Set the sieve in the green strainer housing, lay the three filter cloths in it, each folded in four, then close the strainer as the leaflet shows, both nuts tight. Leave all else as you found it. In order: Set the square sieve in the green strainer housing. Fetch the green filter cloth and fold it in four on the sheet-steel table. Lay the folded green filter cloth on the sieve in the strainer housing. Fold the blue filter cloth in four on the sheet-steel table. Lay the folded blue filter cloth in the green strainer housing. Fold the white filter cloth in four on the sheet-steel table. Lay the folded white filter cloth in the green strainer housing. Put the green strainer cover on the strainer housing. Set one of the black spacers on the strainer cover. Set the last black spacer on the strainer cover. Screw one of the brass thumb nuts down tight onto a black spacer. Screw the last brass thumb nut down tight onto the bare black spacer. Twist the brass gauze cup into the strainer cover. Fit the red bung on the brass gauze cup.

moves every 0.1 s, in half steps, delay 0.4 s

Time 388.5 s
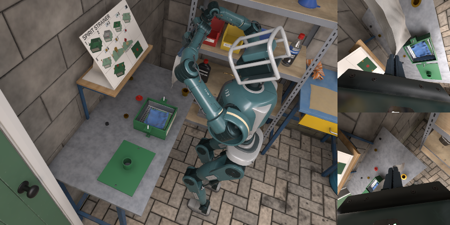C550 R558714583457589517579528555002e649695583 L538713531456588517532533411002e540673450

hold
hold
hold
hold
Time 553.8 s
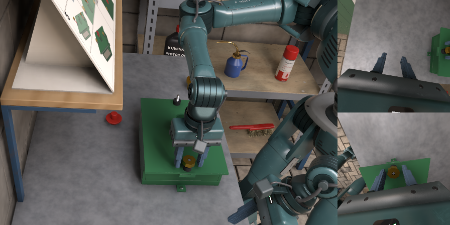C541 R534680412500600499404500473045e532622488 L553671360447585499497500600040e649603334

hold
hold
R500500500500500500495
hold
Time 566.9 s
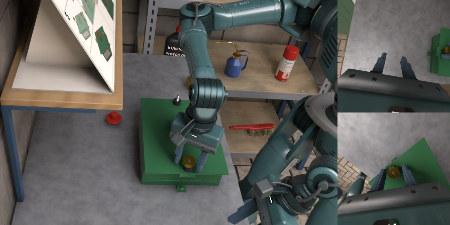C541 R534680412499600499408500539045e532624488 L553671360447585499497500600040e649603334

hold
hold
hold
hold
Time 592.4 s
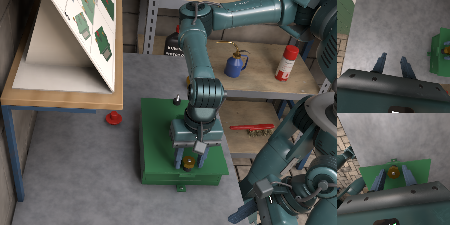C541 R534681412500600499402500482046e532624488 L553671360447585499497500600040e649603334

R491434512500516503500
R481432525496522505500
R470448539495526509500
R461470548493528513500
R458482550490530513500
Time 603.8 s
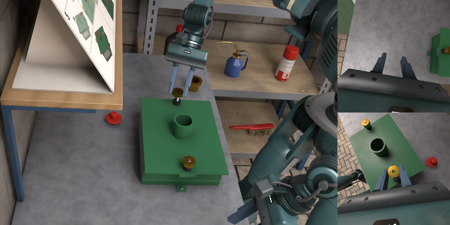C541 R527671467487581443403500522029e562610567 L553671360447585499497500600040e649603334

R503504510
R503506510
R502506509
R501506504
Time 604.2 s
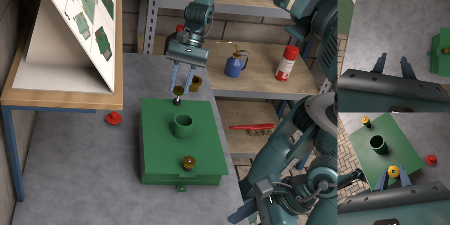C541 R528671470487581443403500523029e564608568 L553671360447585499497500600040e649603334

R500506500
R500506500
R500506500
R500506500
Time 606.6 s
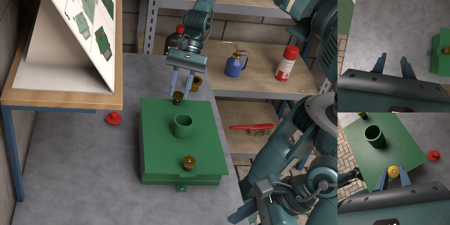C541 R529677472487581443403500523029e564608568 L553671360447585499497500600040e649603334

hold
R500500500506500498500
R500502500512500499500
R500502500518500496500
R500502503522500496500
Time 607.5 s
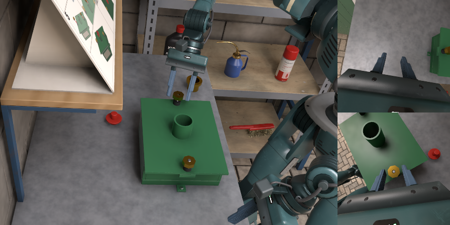C541 R529678472488586450403500522044e562610567 L553671360447585499497500600040e649603334

R498502501523500494500
R500502500523500494500
R503502500523500494500
R500502500523500494500
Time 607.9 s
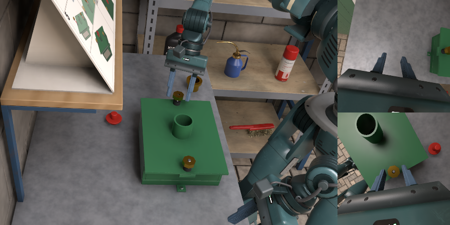C541 R529678473492594466403500522044e556614562 L553671360447585499497500600040e649603334

R500504500522500496500
R500502500519500495500
R500502500515500496500
R502500499510500497500
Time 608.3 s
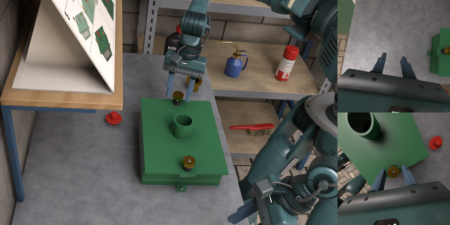C541 R529678473496598483403500523044e549619555 L553671360447585499497500600040e649603334

hold
R500500500
hold
hold
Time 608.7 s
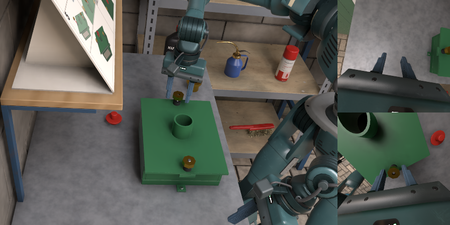C541 R529679473499600498403500522044e544622548 L553671360447585499497500600040e649603334

hold
R498502501500500500460
R498502501500500500460
R498500501500500500460
R500500500500500500467
hold
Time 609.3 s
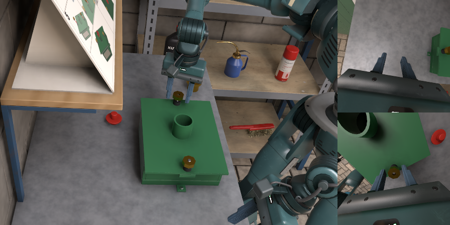C541 R529679473500600500403500522044e544623546 L553671360447585499497500600040e649603334

hold
hold
hold
hold
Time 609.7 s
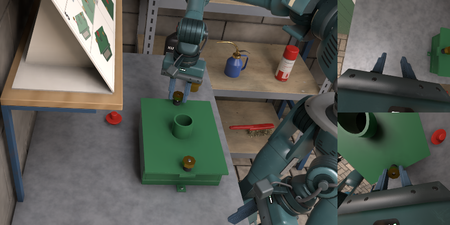C541 R529679473500600500403500522029e544623546 L553670360447585499497500600040e649603334

R498502501
R498504501
R498506501
R498506501501510502500
R498506501500528500500
R498506501500552500500
R498504501500576500500
R500504500500588500500
R500504500500590500500
R500504500500592500500
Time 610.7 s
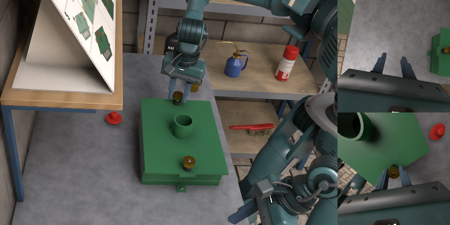C541 R529679473500600500405500532029e544623546 L553670360447585499497500600040e649603334

R500506500500592500500
R500504500499592498500
R500504500499592498500
R500504500499592498500
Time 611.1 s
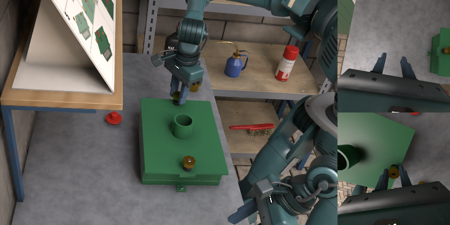C541 R529679473499600500449500586029e544624546 L553671360447585499497500600040e649603334

R500504500499592498500
R502504499499592498500
R502504499499592498500
R500506497499592498500
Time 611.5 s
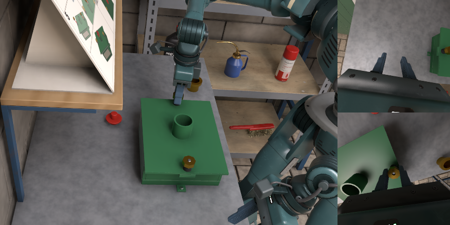C541 R529679473500600500516500599029e544625546 L553670360447585499497500600040e649603334

R500504497499590498500
R500504497499574498500
R500504497499552498500
R499504498497528500500
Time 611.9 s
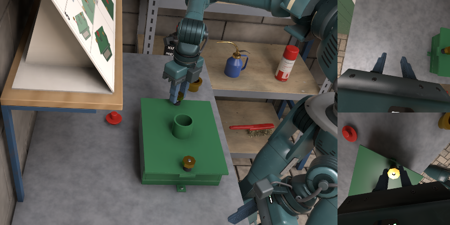C541 R529679473500600501576500566029e544626546 L553670360447585499497500600040e649603334

hold
hold
R499504498499500498505
hold
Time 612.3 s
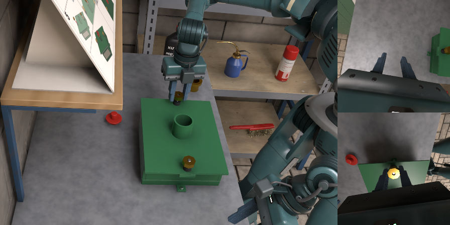C541 R529679474500600501597500523029e544627546 L553670360447585499497500600040e649603334

R502502499
R502502499500500500500
hold
hold
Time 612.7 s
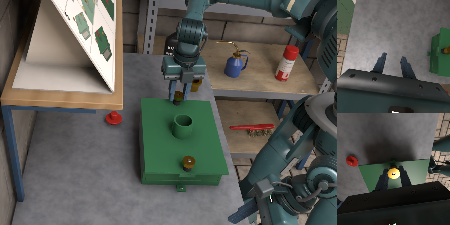C541 R529679474500600501598500521029e544627546 L553670360447585499497500600040e649603334

hold
R500500500500500500516
hold
hold
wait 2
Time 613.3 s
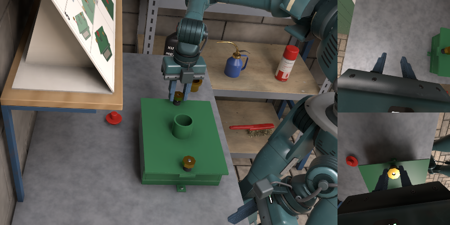C541 R529679474500600500598500521029e545627546 L553670360447585499497500600040e649603334

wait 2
R500500500500474500500
R500500500500426500500
R500500500500394500500
R500500500498384501500
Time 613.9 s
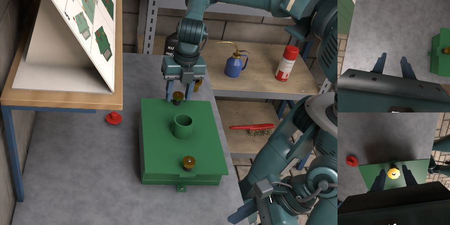C541 R529679473500600500598500521045e545627546 L553670360447585499497500600040e649603334

R499500498498382501500
R500500500501382502500
R500500500501384502500
R500500500500382500500
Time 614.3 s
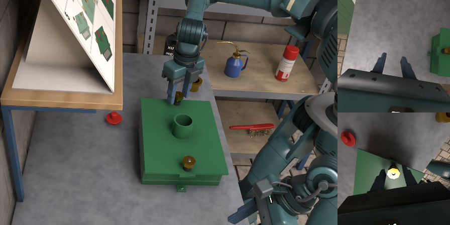C541 R529679473500600500569500572045e544627546 L553671360447585499497500600040e649603334

R500500500500382500500
R500500500498384501500
R500500500498384501500
R500500500500382500500
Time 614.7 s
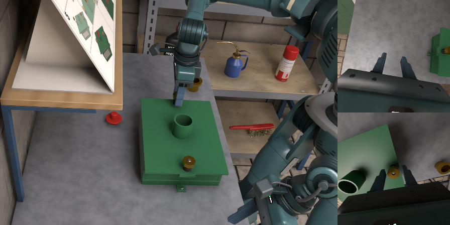C541 R529679473500600500487500599045e544626546 L553671360447585499497500600040e649603334

R500500500500382500500
R500500500500382500500
R500500500500410500500
R500500500500458500500
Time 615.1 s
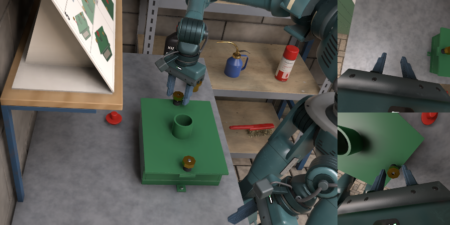C541 R529679473500600499414500552045e545625547 L553670360447585499497500600040e649603334

hold
hold
R500500500500500500500
hold
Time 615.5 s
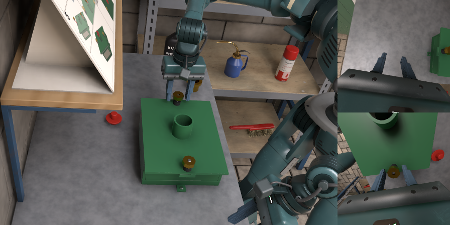C541 R529679473501600500402501480045e544625547 L553671360447585499497500600040e649603334

hold
R500500500500500500495
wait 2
R500500500500500500495
hold
R500500500500500500495
hold
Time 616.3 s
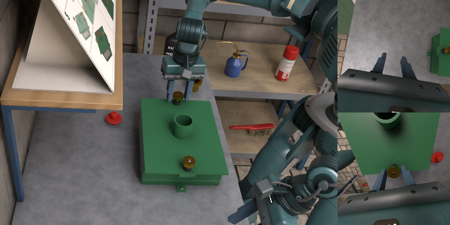C541 R529679473501600500402501479040e544625547 L553671360447585499497500600040e649603334

R500500500500500500495
hold
R500500500500500500495
hold
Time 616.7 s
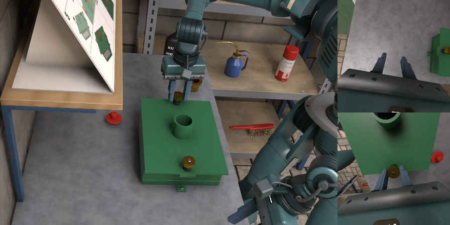C541 R529679473501600500402501479030e544625547 L553671360447585499497500600040e649603334

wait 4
R500500500500506500500
R500500500500520500500
R500500500500528500500
R500500500500530500500
R500500500500530500500
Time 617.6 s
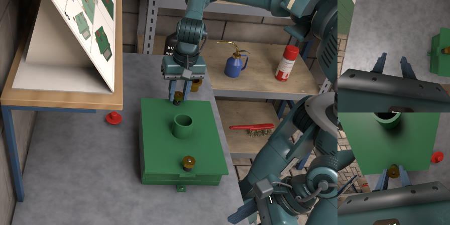C541 R529679473501600500402501479029e544625547 L553671360447585499497500600040e649603334

R500500500500530500500
R500500500500530500500
R500500500500530500500
R500500500500530500500
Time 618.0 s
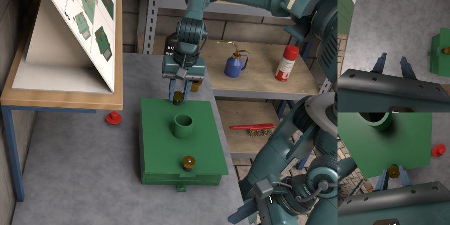C541 R529679473501600500400501497029e544625547 L553671360447585499497500600040e649603334

R500500500500530500500
R500500500500530500500
R500500500500530500500
R500500500500530500500
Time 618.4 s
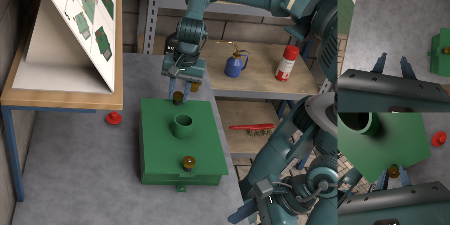C541 R529679473500600500402500520029e545625547 L553671360447585499497500600040e649603334

R500500500500530500500
R500500500500530500500
R500500500500530500500
R500500500500530500500
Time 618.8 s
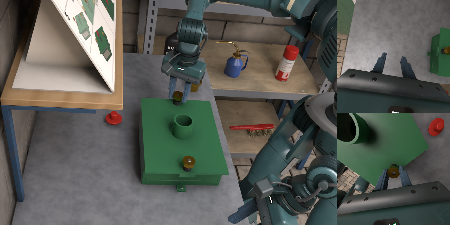C541 R529679473500600500408500540029e545626547 L553671360447585499497500600040e649603334

R500500500500530500500
R500500500500522500500
R500500500500510500500
hold
